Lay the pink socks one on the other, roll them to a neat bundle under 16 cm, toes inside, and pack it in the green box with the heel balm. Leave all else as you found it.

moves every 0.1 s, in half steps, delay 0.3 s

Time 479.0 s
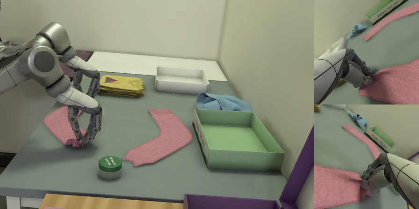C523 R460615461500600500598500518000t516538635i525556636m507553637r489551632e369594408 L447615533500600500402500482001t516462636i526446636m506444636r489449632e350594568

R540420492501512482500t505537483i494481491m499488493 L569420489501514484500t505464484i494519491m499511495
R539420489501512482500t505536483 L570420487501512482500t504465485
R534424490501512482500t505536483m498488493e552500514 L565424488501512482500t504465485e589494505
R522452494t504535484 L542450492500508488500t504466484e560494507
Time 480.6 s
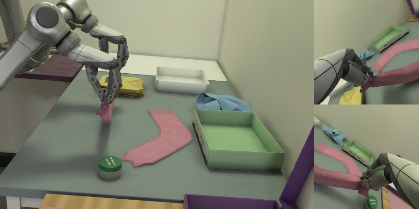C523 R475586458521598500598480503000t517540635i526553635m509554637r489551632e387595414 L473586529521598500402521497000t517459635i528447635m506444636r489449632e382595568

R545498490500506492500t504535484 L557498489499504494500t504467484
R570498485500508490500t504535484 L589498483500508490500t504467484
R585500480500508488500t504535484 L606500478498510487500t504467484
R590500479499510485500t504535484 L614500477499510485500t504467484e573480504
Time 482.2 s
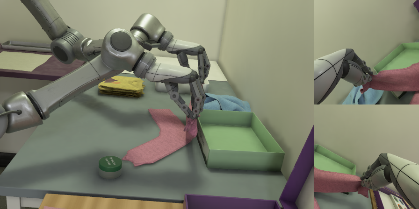C523 R530587445545589493588455485000t517541635i526553635m509555637r489551632e413589416 L541586515544590493412545515000t517458635i527446636m506445636r489449632e424579565

R445540512502500511500t504535484 L443540511502500511500t504468485
R445542510503500515500t504535484 L445544510503500515500t504468485
R445548510503500517500t504535484 L446548508503500517500t504468485
R445546510504500521500t504535484e474508497 L445548510504500519500t504468485
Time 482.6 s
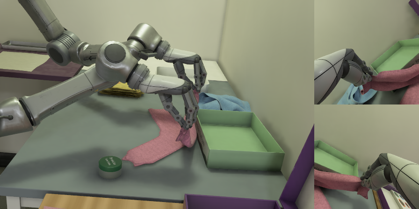C523 R524594446544589492588455484000t517541635i526553635m509555637r489551632e406592417 L537594516544589492412545516000t517458635i527445636m506445636r489449632e419583566

R445546510504500523500t504535484e482502486 L445548512504500523500t504468485
R447546508505500525500t504535484e491500484 L447544510505500525500t504468485
R451544509505500527500t504535484e497498485 L449544509505500527500t504468485
R456538508505500527500t504535484 L456538506505500527500t504468485
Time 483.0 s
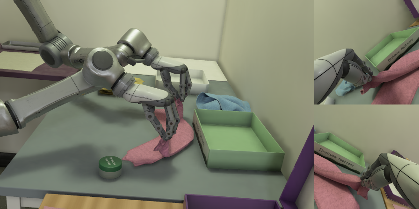C523 R513604448534594494592466483000t517541635i526553635m509555637r489551632e399594417 L525604518534594494408534517000t517458635i527445636m506445636r489449632e411586569

R462530507504500523500t504535484 L462530507503500525500t504468485
R475520505503500517500t504535484 L475518505503500517500t504468485
Rt504535484 Lt504468485
R496500499t504535484 Lt504468485
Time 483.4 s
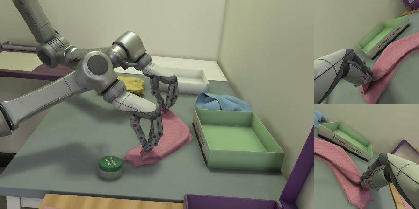C523 R502613450516599497597484482000t517541635i526553635m509555637r489551632e396594414 L515613520516599497403516518000t517458635i527445636m506445636r489449632e409587571

R498498500t504535484 Lt504468485
Rt504535484 Lt504468485
Rt504535484 Lt504468485
Rt504535484 Lt504468485
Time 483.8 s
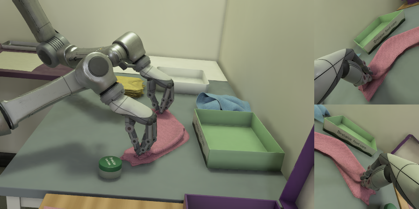C523 R499616451509600498598491482000t517541635i526553635m509555637r489551632e396594415 L511616521509600498402509518000t517458635i527445636m506445636r489449632e409587572

Rt504530486i495486493m497491494r500503500 Lt503473488i494516493m500506496r500497500
R496498501t500510495i499505501m498505498r500511501 L496498501t500492496i499497500m501493499r500489501
R492498500t497486499i499522501m499521499r500524502 L492496500t497515499i499480501m501479501r500476502
R490496500t496476500i499527500m499529501r500523500 L489496502t496524500i499474499m500475501r500477500
R487492502t496474501i500523499m498522500 L487492502t496527501i499479499m500481500
R487486504t498487500i500512499m499510499r500508498 L485486501t498514500i499488499m500490499r500492498
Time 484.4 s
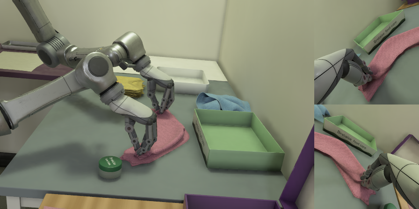C523 R499616451509600498598491482000t517542635i526555636m508556636r489555632e396594415 L511616521509600498402509518000t517457634i526444636m506444635r489445632e409587572

R487474502t500497500m499501499r500507499 L485474503t499504500r500493499
R488458500 L487458506i500499500m500499500
R493456497500492500500t500501500 L491448517500506500500
R496472497500478502500 L494450529502514502500
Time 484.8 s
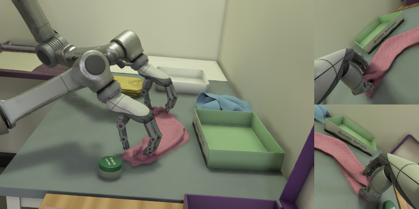C523 R496615451509600499598491482048t513518634i525582636m506583636r489578632e394594416 L509615521509600498402509518047t513481634i525419636m507419635r489422632e407587572

R499490494497466504500 L496456544502520502500e518470563
R501496494497462504500 L494458550502522502500
R501496494500462502500e516480438 L496456554502524502500
R499496496500462502500 L494456554501524504500
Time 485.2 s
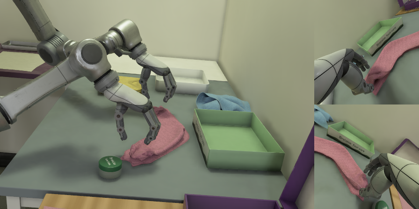C523 R495608451509600499599491488047t513519634i525583635m506583636r489583631e396594413 L507606525509600498403509522048t513482634i525418636m507417635r489417631e409585577

R499496494500460502500 L496458554501524504500
R501496494499460504500 L496458554501522504500
R503496493499462504500 L496458554502522502500
R503498493501462504500 L494458554502524502500
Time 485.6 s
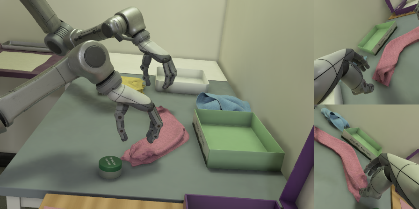C523 R495607450507600499599493515047t513519634i525583635m506583636r489583631e398590401 L506597535507600498408507538048t513482634i525418636m507417635r489417631e411578591

R502498492502462502500 L496456554501524504500
R502496492500462502500 L496456554501524504500
R502498492499462504500 L496458554501522504500
R501498494499462504500 L494458554502522502500
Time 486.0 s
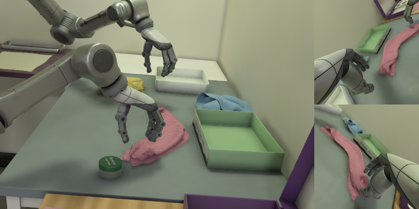C523 R496607449504600500591496542047t513519634i525583635m506583636r489583631e403584390 L506589546504600499415504553048t513482634i525418636m507417635r489417631e412569604

R501498494499462504500 L494458552502522502500
R502496492499462504500 L494458552501524504500
R502496492502470502500 L496466542499518504500
L498482522500510502500
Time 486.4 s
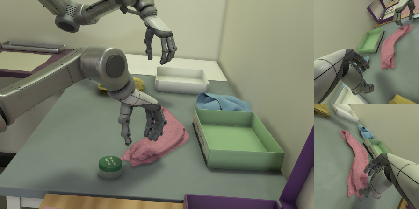C523 R497607448502600500576499565047t513519634i525583635m506583636r489583631e408577381 L505581557502600500425502566048t513482634i525418636m507417635r489417631e413559614

hold
R498498500500500500500 L498498500
hold
R498508500t501504500i500496500m500496500r500497500
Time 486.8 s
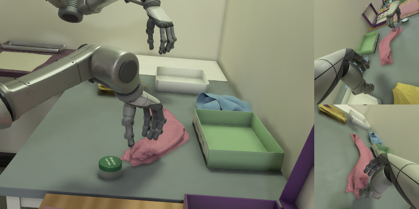C523 R497607447500600500562500579047t513519634i525583635m506583636r489583631e413570375 L504575565500600500434500575048t513482634i525418636m507417635r489417631e414552620

R494526497503498496500t501506500i500495500m500495500r500495500
R493544493507496495500i500495500m500495500
R490554490509496494500t501505500i500495500m500495500r500495500
R492548490507496493500t501504500i500495500m500495500r500495500
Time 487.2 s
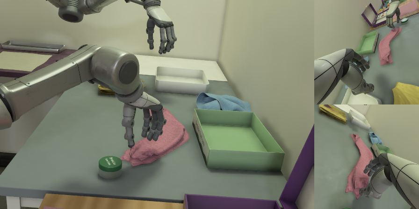C523 R497608447500600500561499579043t514521634i525581635m506580636r489582631e413571375 L504575565500600500434500575048t513482634i525418636m507417635r489417631e414551620

R493532495505498495500t501504500i500495500m500495500r500495500
R498516500t501505500i500495500m500495500r500495500
Rt501505500i500495500m500495500r500495500
Rt501505500i500495500m500495500r500495500
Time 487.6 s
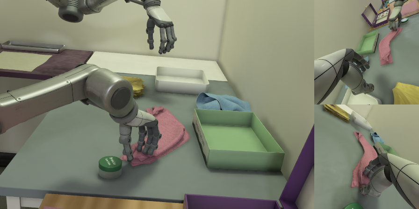C523 R496618445504600506559493581031t515527634i525574635m506574636r489575631e407573375 L504575565500600500434500575048t513482634i525418636m507417635r489417631e414552620

R498508500t501505500i500495500m500495500r500495500
R498508500t501505500i500494500m501495500r500495500
R498508500t501505500i500494500m501495500r500495500
R500508502t501506500i499494500m500495500r500495500
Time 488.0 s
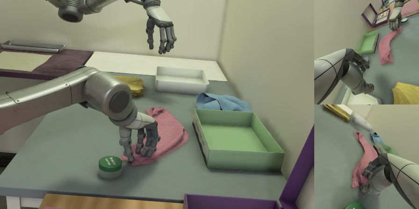C523 R496618445505600506559492581021t515531635i525569636m506568635r489569631e406574375 L504575565500600500434500575048t513482634i525418636m507417635r489417631e414551620

Rt501506500i499494500m500495500r500495500
Rt501506499i500493499m500495500r500495500
R498508500t501507499i500493499m500495500r500495500
R498506500t501507499i500493499m500495500r500495500
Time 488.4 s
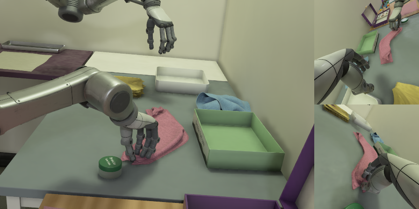C523 R496618446505600506559492581010t516535635i525562636m507562635r489563631e406574376 L504575565500600500434500575048t513482634i525418636m507417635r489417631e414552620

Rm500501500r500495500
R498504502499500504500t501506500i500495499r500495500
R499500504497500506500t501507498i499496499m500498500r500495500
R506490511488500510500t502518493i497490496m499493498
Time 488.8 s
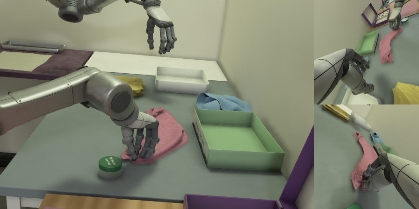C523 R497618446506600507559491581001t517540635i525556636m507558635r489557631e406574376 L504575565500600500434500575048t513482634i525418636m507417635r489417631e414552620

R514472523479500516500t504530486i495484493m499489496
R522460535471500521500t504531485i495482492m499490496
R530460545467500522500t503526487
R533468549465500524500t502524488
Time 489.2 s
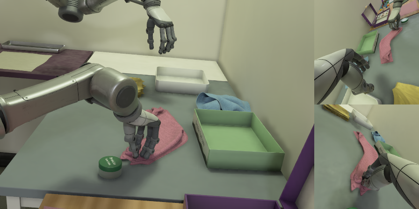C523 R497617447501600502559498581000t518545634i525554636m506555634r489551632e410573377 L504575565500600500434500575048t513482634i525418636m507417635r489417631e414552620

R535476552467500524500t503525487i494481491
R536484554467500522500t503525487
R538496554467500522500t503524488i495483492r500504500
R537512552470500521500t502524488i495483491
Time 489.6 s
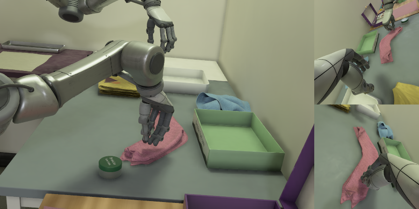C523 R503611455484596479557526578000t518549633i526555636m505551633r489551632e430568387 L504575565500600500434500575048t513482634i525418636m507417635r489417631e414551620

R532530547474500519500t502524488
R522532535481498513500t503516493i496486494m500498499
R509518516491498504500t501506496i498490496m501501500
R500504502t500497500i500495499m501503502
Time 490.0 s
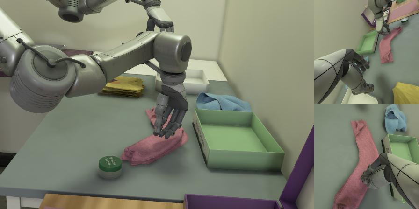C523 R511611465469586459551552569000t519551632i525557636m505550633r489554631e449560406 L504575565500600500434500575048t513482634i525418636m507417635r489417631e414551620

Rt499495501i499497499m501503502
Rt499496501m500503502
R497496495505500497500t499494501i500501500m500506502r500503500
R494488491507500493500t497484502i501512502m500512502r500508500
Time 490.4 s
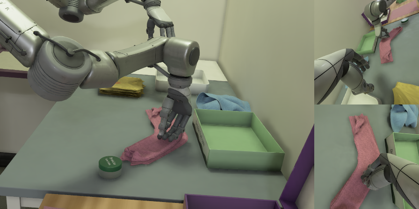C523 R513614469466581453548558566000t518549632i526557637m506551633r489555632e454557416 L504575565500600500434500575048t513482634i525418636m507417635r489417631e414551620

R489478484512502490500t495473501i501521501m500524503r500520501
R484470479516500489500t496474500i500524499m500524501r500522500
R481470474518500489500t497484499i499516498m500515499r500515499
R481474472519500487500t499493500m500510499r500510499
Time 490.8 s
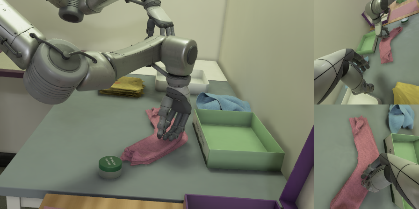C523 R512613468468584456550554568007t517538634i527564638m506559635r489560631e453558414 L505575566500600500434500575048t513482634i525418636m507417635r489417631e414551620

R479482470519502487500t500499501
R478488467519500487500i499500500
R476494465521500486500
R475496463521500486500
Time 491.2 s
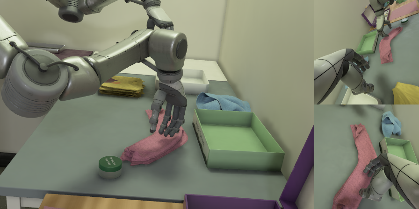C523 R509608463477591467554540574048t513517633i526584636m506581635r489581631e447561403 L504575565500600500434500575048t513482634i525418636m507417635r489417631e414552620

R473500462521500486500t500501500i500499500
R473500462521500486500
R473500462521500486500
R475500463521500486500
